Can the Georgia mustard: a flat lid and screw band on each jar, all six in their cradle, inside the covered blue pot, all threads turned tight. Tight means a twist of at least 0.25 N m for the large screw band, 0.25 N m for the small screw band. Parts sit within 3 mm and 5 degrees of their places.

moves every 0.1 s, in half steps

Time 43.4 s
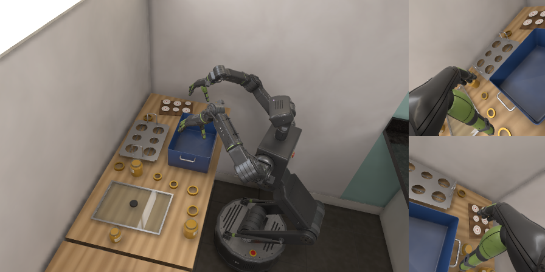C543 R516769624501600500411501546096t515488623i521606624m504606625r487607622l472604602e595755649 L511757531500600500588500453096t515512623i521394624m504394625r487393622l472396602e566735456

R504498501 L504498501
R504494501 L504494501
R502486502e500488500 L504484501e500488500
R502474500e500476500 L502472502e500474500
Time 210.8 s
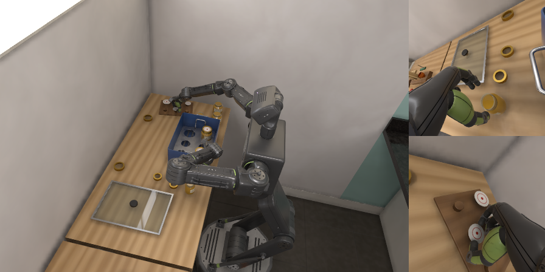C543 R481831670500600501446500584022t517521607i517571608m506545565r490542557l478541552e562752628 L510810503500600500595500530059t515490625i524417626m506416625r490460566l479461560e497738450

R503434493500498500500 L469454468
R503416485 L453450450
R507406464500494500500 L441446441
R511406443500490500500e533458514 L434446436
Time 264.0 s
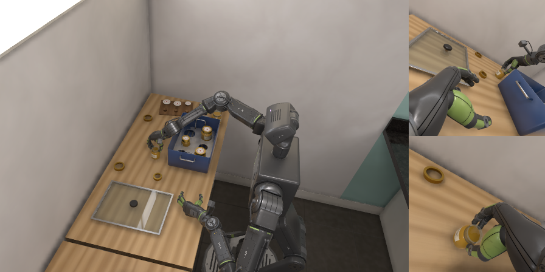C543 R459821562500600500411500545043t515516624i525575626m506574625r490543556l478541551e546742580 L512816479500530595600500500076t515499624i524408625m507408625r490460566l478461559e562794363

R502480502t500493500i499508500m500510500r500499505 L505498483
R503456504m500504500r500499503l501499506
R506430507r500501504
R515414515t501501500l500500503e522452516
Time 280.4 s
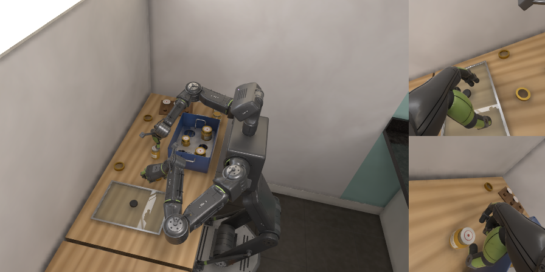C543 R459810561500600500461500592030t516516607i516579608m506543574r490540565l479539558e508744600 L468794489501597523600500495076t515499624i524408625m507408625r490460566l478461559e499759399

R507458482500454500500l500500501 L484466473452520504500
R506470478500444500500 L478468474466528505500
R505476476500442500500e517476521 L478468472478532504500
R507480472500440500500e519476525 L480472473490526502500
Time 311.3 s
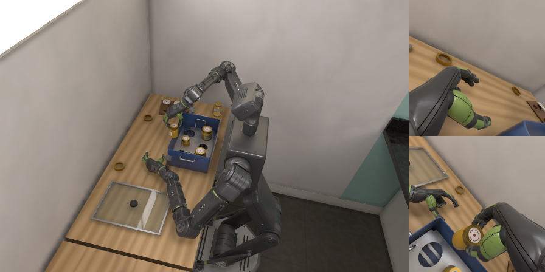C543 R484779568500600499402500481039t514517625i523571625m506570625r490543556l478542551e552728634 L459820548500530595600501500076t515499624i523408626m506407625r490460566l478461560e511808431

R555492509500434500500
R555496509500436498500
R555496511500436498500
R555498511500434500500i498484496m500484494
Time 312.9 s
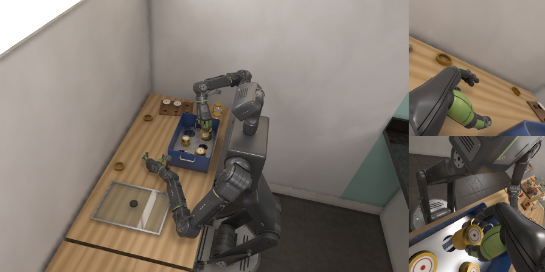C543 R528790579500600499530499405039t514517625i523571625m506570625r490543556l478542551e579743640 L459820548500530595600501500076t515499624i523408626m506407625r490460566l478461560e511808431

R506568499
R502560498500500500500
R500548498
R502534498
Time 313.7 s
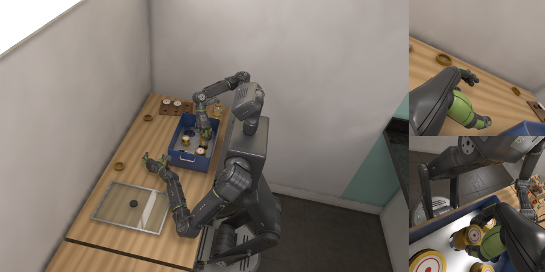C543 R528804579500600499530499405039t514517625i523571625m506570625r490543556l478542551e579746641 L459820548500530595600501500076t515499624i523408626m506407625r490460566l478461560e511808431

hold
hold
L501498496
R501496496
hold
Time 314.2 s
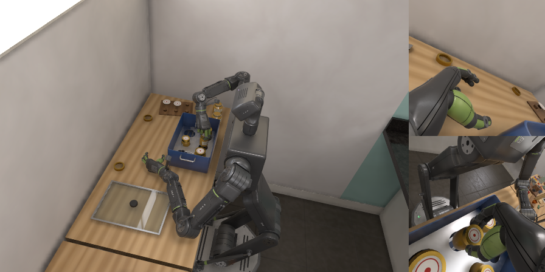C543 R528804579500600499530499405039t514517625i523571625m506570625r490543556l478542551e578746641 L459820548500530595600501500076t515499624i523408626m506407625r490460566l478461560e511808431

hold
hold
R499512496
R498526492
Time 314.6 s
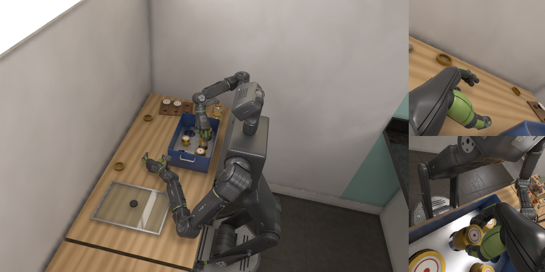C543 R528806578500600499530499405039t514517625i523571625m506570625r490543556l478542551e578746641 L459820548500530595600501500076t515499624i523408626m506407625r490460566l478461560e511808431

R499534494
R499536496
R502534498
R504530497
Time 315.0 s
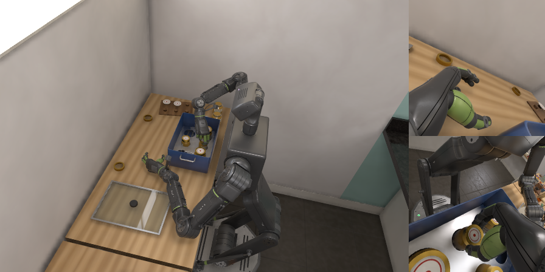C543 R527814578501600499530499405039t514517625i523571625m506570625r490543556l478542551e575747641 L459820548500530595600501500076t515499624i523408626m506407625r490460566l478461560e511808431

R504522497
R504514497
R502506498
R502500498
hold
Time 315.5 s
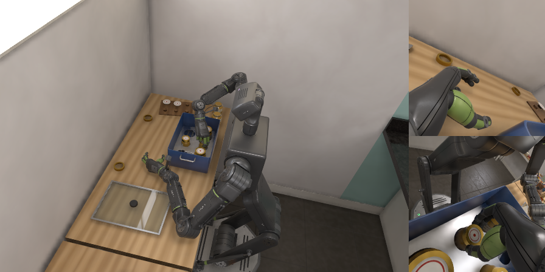C543 R528817578500600499530499405039t514517625i523571625m506570625r490543556l478542551e575748640 L459820548500530595600501500076t515499624i523408626m506407625r490460566l478461560e511808431

hold
R502500500t501516497i499492498m500492497
Rt501500500i500499500m500499500
Rt500498500i500502500m500502500
Rt500496500i500504500m500504500
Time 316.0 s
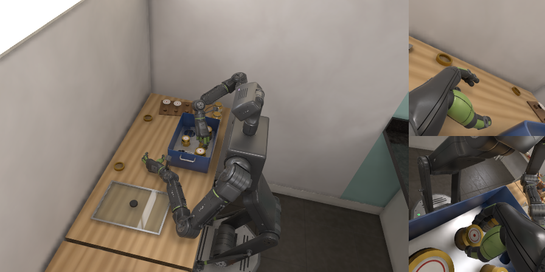C543 R528817578500600499530499405043t515514625i523572626m506572625r490543556l478542551e575748640 L459820548500530595600501500076t515499624i523408626m506407625r490460566l478461560e511808431

Rt500493500i500511500m500511500r500499502l500499501
Rt500490499i500514500m500514500r500500504l500500503
Rt500495500i500510500m500510500r500499504l500499504
Rt500499500i500504500l501497504
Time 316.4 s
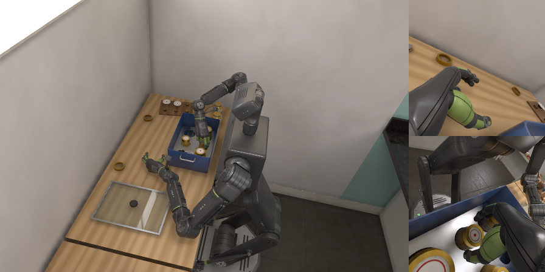C543 R528817578500600499530499405065t514506624i523586626m506585625r490542560l478541555e575748641 L459820548500530595600501500076t515499624i523408626m506407625r490460566l478461560e511808431

Rt501502500r500497504l501498504
Rr500498504l501499504
R502494498r500499505
R502484498t500501500r500500502
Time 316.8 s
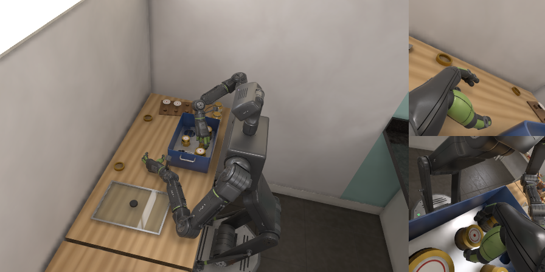C543 R528817578500600499530499405063t515508624i523586626m506586625r490540565l479539559e575748640 L459820548500530595600501500076t515499624i523408626m506407625r490460566l478461560e511808431

R502468498r500500502
R502448498
R502432498
R502424498
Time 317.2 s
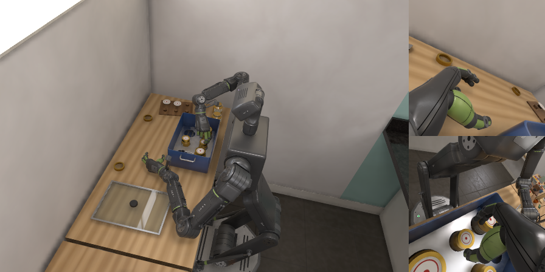C543 R528805578500600499530499405062t515508624i523586626m506586625r490540566l479539559e577747641 L459820548500530595600501500076t515499624i523408626m506407625r490460566l478461560e511808431

R502424500
R506436511500502500500
R511456526500506500500
R519478551500520500500
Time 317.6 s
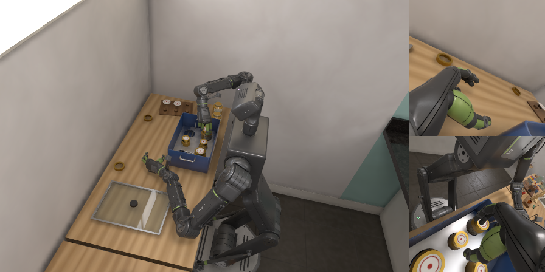C543 R529794582500600499527499404062t515508624i523586626m506586625r490540566l479539559e582746640 L459820548500530595600501500076t515499624i523408626m506407625r490460566l478461560e511808431

R525492573500532500500
R530498588502544500500e605536477
R532500596502552500500e602546469
R532502598500556500500e593542463
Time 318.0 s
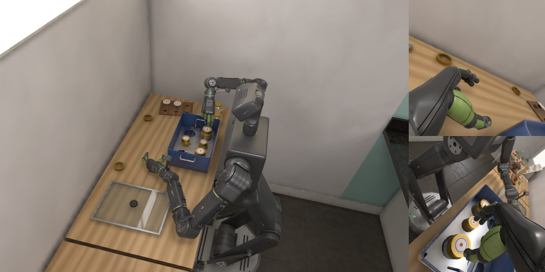C543 R535793602499600499492499400062t515508624i523586626m506586625r490540566l479539559e604753636 L459820548500530595600501500076t515499624i523408626m506407625r490460566l478461560e511809431

R532502596500558500500
R532502596502558498500
R532500598502556498500
R532502598502556500500
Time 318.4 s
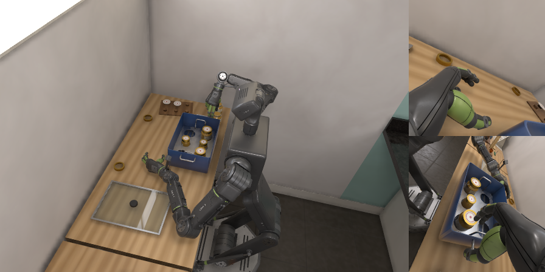C543 R542794623500600499452499412062t515508624i523586626m506586625r490540566l479539559e619758628 L459820548500530595600501500076t515499624i523408626m506407625r490460566l478461560e511808431

R532506596502556500500e537518472
R529514592502554500500
R526524587502552500500
R521538565502540500500
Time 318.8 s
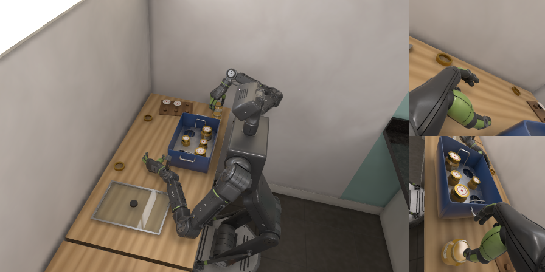C543 R548799643500600499422499438062t515508624i523586626m506586625r490540566l479539559e626760623 L459820548500530595600501500076t515499624i523408626m506407625r490460566l478461560e511808431

R515546542502526500500
R507542523502514500500
R502532508502506500500
R500516500
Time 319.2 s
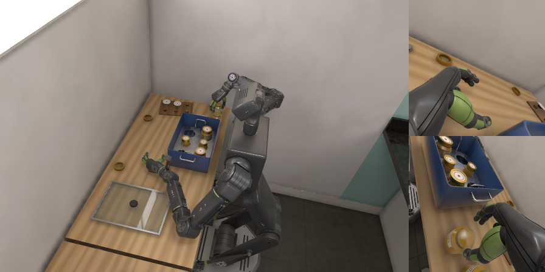C543 R549807648500600500416500446062t515508624i523586626m506586625r490540566l479539559e628761621 L459820548500530595600501500076t515499624i523408626m506407625r490460566l478461560e511808431

hold
hold
R500512498t500496500i500504500m500504500e500510498
R500526500
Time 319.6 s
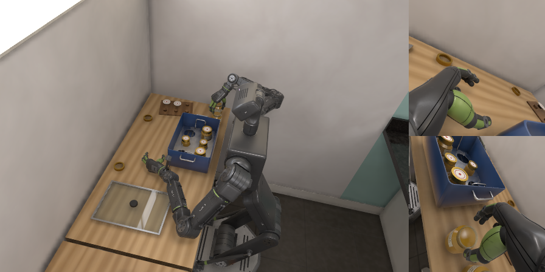C543 R549810648500600500416500445066t515507624i523588626m506588625r490540566l479539559e628762621 L459820547500530595600501500076t515499624i523408626m506407625r490460566l478461560e511808431

R500532502
R500530500
R500526498
R500516498
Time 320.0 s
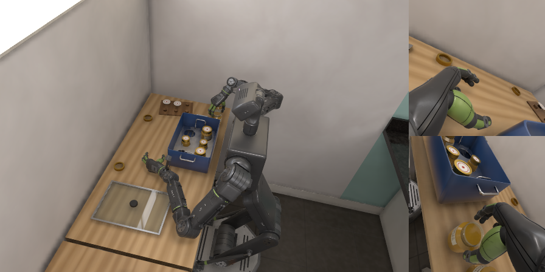C543 R549816648500600500416500445070t515505624i523589626m506589625r490540566l479539559e627763621 L459820548500530595600501500076t515499624i523408626m506407625r490460566l478461560e511808431

R500506498
hold
R502498498500502500500
R502498498
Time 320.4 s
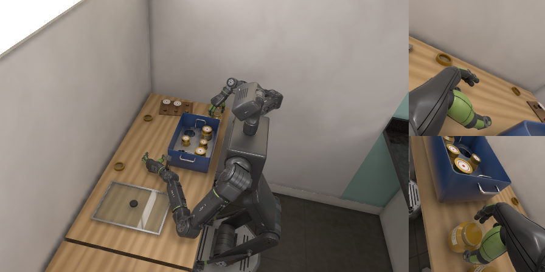C543 R549817648500600500416500446070t515505624i523589626m506589625r490540566l479539559e627763621 L459820548500530595600501500076t515499624i523408626m506407625r490460566l478461560e511808431

hold
Rt500507500i500495500m500494500 L499496496
Rt500513500i500489500m500488500 L500480490498500500500
Ri500489500m500488500 L500464478494500499500
Rt500511500i500489500m500488500 L498462451482500500500
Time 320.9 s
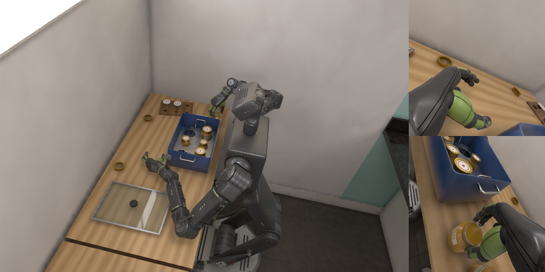C543 R549817648500600500416500446050t515514624i523580626m506579625r490540566l479539559e627763621 L459816546500532595600501500076t515499624i523408626m506407625r490460566l478461560e509805428

Rt500499500i501500500m501500500 L499470425467500500500e452416432
Rt501510499i500496499m500496499r500500498l500500499 L499480404453500499500e450396424
R502494498t502522496i499491498m500491497r500500497l500500497 L499490394443500499500e460390431
R502480498t502530493i498487498m500487496l501500497 L500494390438502498500
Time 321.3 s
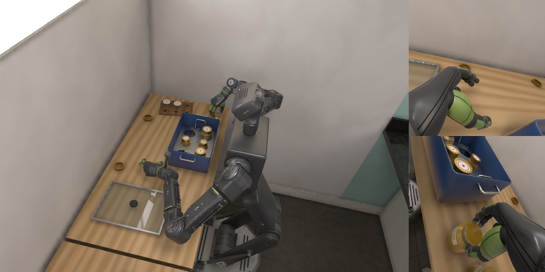C543 R549817648500600500416500446047t515516624i524578625m506578625r490540565l479539558e627763621 L459813527499560580600501500076t515499624i523408626m506407625r490460566l478461560e500786413

R500462498t502528493m500487496r500500497 L501496392436502499500
R500438498t502530492i498483497m500483495r500500497l501501498 L501498392437504500500
R499414494l501500498e500492502 L499498392437506500500
R493398485r500500497l500500498e493492507 L499498392437506500500
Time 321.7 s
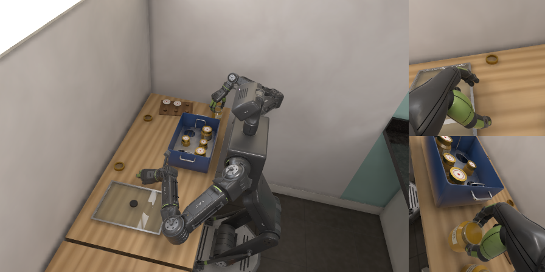C543 R549805648500600500416500446045t515517624i524578625m506577625r490540561l479540555e628761621 L459814503500589545600501498076t515499624i523408626m506407625r490460566l478461560e498769404

R485394476l500500498 L499500394439510502500
R474402460r500501497l500500498 L499502394444520503500e516454466
R461412447500502500500 L499504396452530504500e530458457
R450426433500506500500m500485496r500501498l500501498 L499502404470530504500e550466445
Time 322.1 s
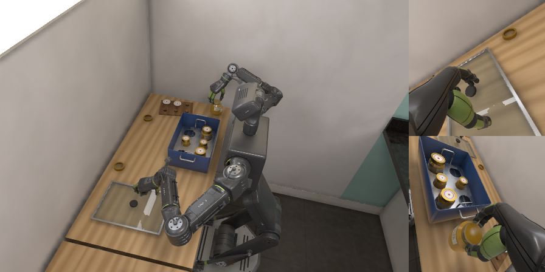C543 R543785641500600500416500446045t515517624i524578625m506577625r490540558l479539553e625758624 L459815479501600506599500484076t515499624i523408626m506407625r490460566l478461560e502760397

R444440426500510500500 L500502418488526502500
R439454420500514500500 L502502438498518500500
R433466420500514500500r499501499l500501499 L502502457
R427474421500514500500 L500500480
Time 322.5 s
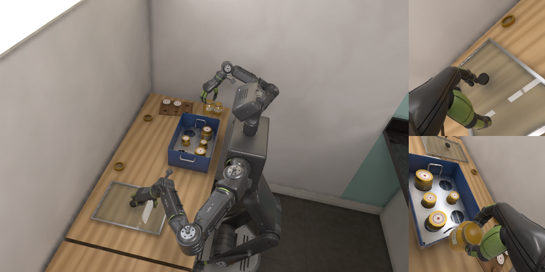C543 R530775624500600501411501454045t515517624i524578625m506577625r490541557l479541551e618754629 L459815465500600500596500471076t515499624i523408626m506407625r490460566l478461560e513756388

R423482424500516500500 L499498494
R420486426498516502500r500502499l500501500
R418488427498516502500
R416488429500518502500
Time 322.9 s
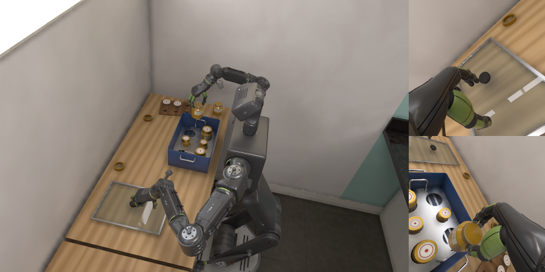C543 R513773609500600500407500464045t515517624i524578625m506577625r490543556l478542551e603749636 L459815465500600500596500471076t515499624i523408626m506407625r490460566l478461560e513755387

R415488433500518500500
R415486433500518500500
R417486431500518502500e383470507
R420488428500516502500
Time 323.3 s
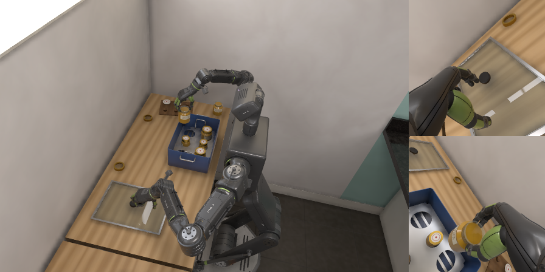C543 R494771594501600501403501476045t515517624i524578625m506577625r490543556l478542551e578743640 L458815465500600500596500471076t515499624i523408626m506407625r490460566l478461560e513755387

R423490424500516502500
R430496418500516502500
R438498413500514502500
R445504407498512502500e392476461
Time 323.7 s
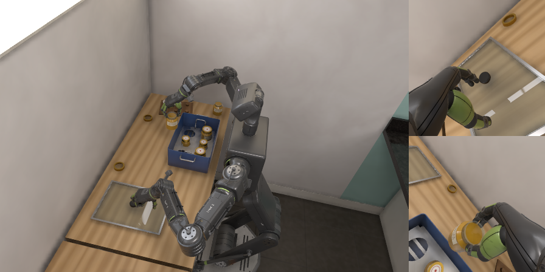C543 R478771577500600501401501487045t515517624i524578625m506577625r490543556l478542551e553737636 L458815464500600500596500471076t515499624i523408626m506407625r490460566l478461560e513755387

R450512404498512502500e394478450
R456518405500510502500e399488445
R463526406500508500500e406492439
R467536407
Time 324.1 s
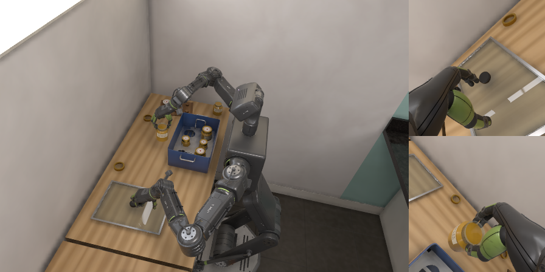C543 R468776556500600500400501494045t515517624i524578625m506577625r490543556l478542551e531734624 L458815464500600500596500471076t515499624i523408626m506407625r490460566l478461560e513755387

R472546410500502502500
R479558416
R487568425
R494580438e456538452
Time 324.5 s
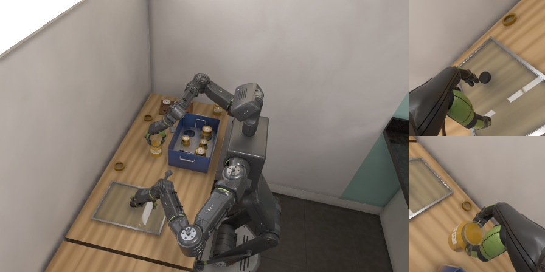C543 R463788538500600501400500495045t515517624i524578625m506577625r490543556l478542551e516739611 L458815464500600500596500471076t515499624i523408626m506407625r490460566l478461560e513755387

R500588449e465542458
R503588467
R506582480
R505568493
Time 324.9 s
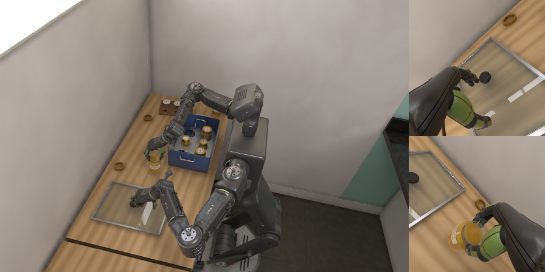C543 R463808529500600501400500495045t515517624i524578625m506577625r490543556l478542551e511749604 L458815464500600501596500471076t515499624i523408626m506407625r490460566l478461560e514756387

R504550499
R502530502
R502518502
R502506502
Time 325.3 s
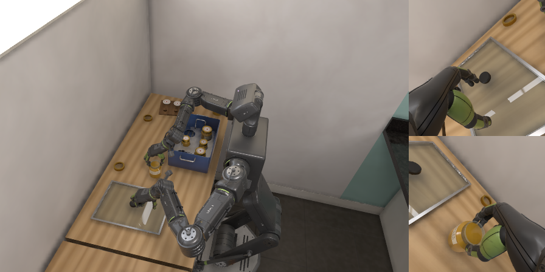C543 R463817529500600501400500495045t515517624i524578625m506577625r490543556l478542551e510754603 L458815464500600500596500471076t515499624i523408626m506407625r490460566l478461560e513756387

hold
hold
hold
hold
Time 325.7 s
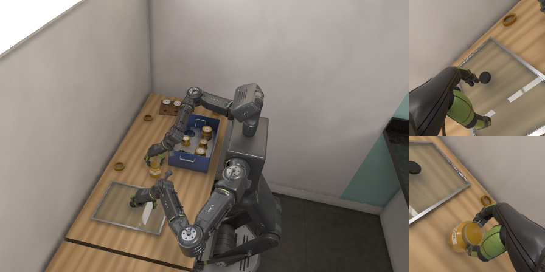C543 R463817529500600501400500495045t515517624i524578625m506577625r490543556l478542551e510754603 L458815464500600500596500471076t515499624i523408626m506407625r490460566l478461560e513756387

L503498504
hold
L503498504
hold
Rt504530492m500484495
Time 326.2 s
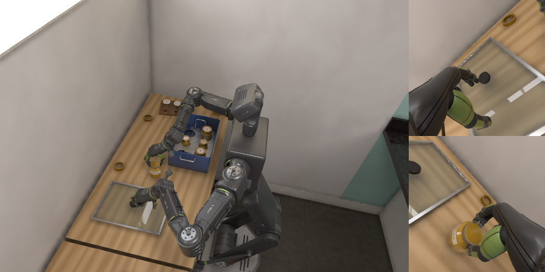C543 R463817529500600501400500495045t514517624i524578625m506577625r490543556l478542551e510754603 L458815465500600501596500471076t515499624i523408626m506407625r490460566l478461560e513756387

hold
R502496502
hold
hold
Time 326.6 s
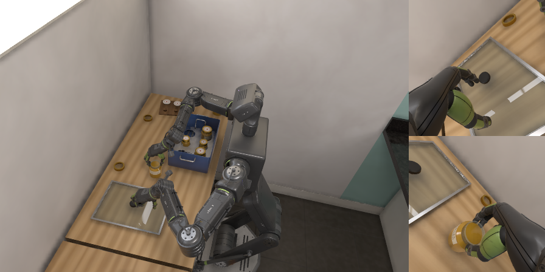C543 R463817529500600501400500495045t516517624i524578625m506577625r490543556l478542551e510754603 L458816465500600500596500471076t515499624i523408626m506407625r490460566l478461560e513756387

hold
R502496502
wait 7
R502498502t502525494i499487498m500488497
R502502500500502500500t501510499i500495500m500495499
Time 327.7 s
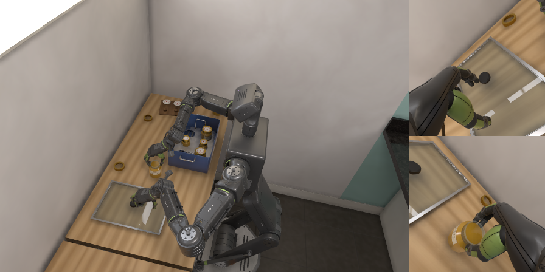C543 R463817529500600501400500495045t516517625i524578625m506577625r490543556l478542551e510754603 L458815465500600500596500471076t515499624i523408626m506407625r490460566l478461560e513756387

Rt500499500i500501500m500501500
R504502499t500497500i500503500m500503500
Rt500496500i500505500m500504500
R504498499t500486500i500514500m500513500r500499502l500499501
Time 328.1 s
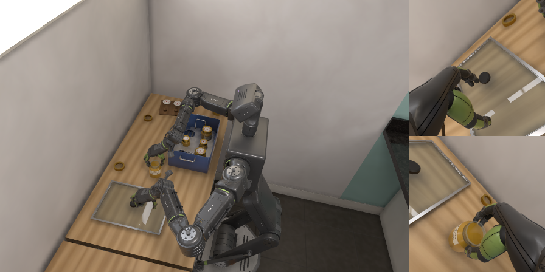C543 R463817529500600501400500496054t515513625i524582626m506581625r490543556l478542551e510755603 L458816465500600500596500471076t515499624i523408626m506407625r490460566l478461560e513756387

R502480502t500489500i500510500m501513500r500498506l501498505
R502464502t500493500i500504500m501507500r500498504l500498504
R503460504t500499500r500497504l501498506
R503466504m500498500r500498504
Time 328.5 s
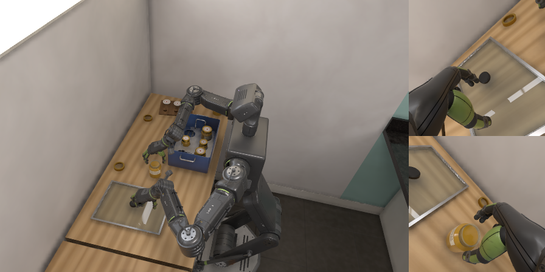C543 R463811529500600501400500496072t515503625i524590626m507591626r490540562l478539557e510752603 L459815465500600500596500471076t515499624i523408626m506407625r490460566l478461560e513756387

R502478502t500501500l501500504
Rl500500502
Rr500501502
hold
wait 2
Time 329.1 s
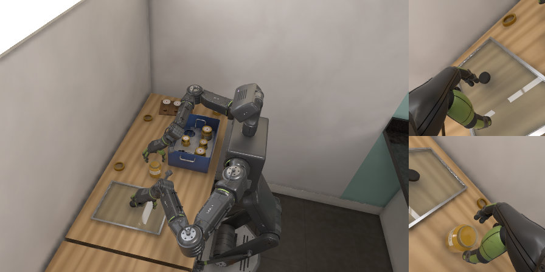C543 R463809529500600501400500496071t515504625i524589626m506590625r490540566l478539559e510751603 L458816465500600500596500471076t515499624i523408626m506407625r490460566l478461560e513756387

R503498504
R503500505
hold
R505498503
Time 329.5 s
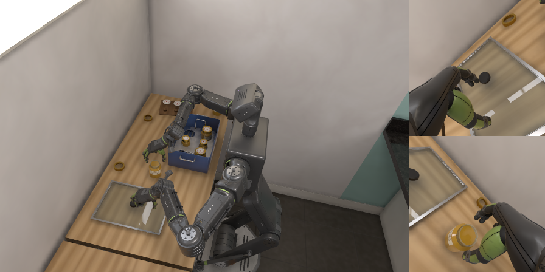C543 R463809530500600501400500496071t515504625i524589626m506590625r490540566l478539559e511751604 L458815465500600500596500471076t515499624i523408626m506407625r490460566l478461560e513756387

hold
R502498502
Ri500501500
Rt500497500i498504500m499490497
Rt500492500i495510500m498473486
Rt500487499i494511499m499458465
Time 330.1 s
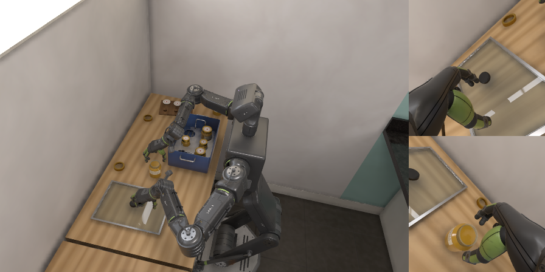C543 R463809530500600501400500496070t515501625i522595626m505577621r490540566l478539559e511751604 L458816465500600500596500471076t515499624i523408626m506407625r490460566l478461560e513756387

Rt500487498i494511498m501468459
Ri496507498m501483469
hold
Rm500498493
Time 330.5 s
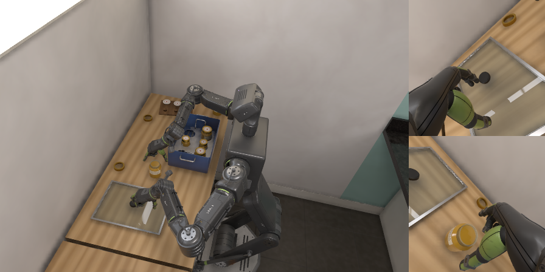C543 R463809530500600501400500496072t515488623i516606624m506544579r490540566l478539559e511751604 L458816465500600500596500471076t515499624i523408626m506407625r490460566l478461560e513756387

Rm500500495
R503490504t500515502i499491502 Le498490500
R503472505t500517500i499488502
R503454516t500515497i500488501
